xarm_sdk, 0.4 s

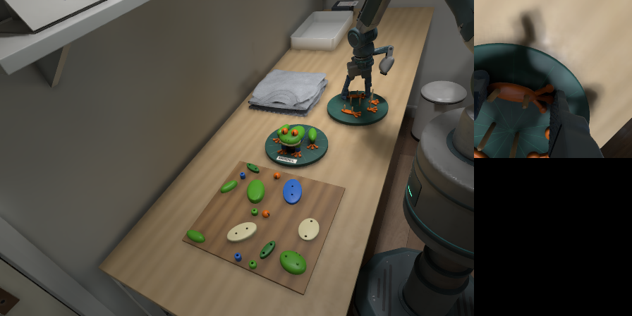R 317 -479 32, -13 -3 -99, -96 -23 14, 76. Base. Camera 302 673 748, 38 -65 -66, -92 -35 -18
arm.set_servo_cartesian([316.9, -479.1, 32.4, 172.2, 0.0, -76.8])
arm.set_gripper_position(714)
base.move(0.0, 0.0, 0.0)

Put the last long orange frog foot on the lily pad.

arm.set_servo_cartesian([317.2, -479.3, 32.7, 172.1, 0.0, -76.8])
arm.set_gripper_position(850)
base.move(0.0, -0.2, 0.0)
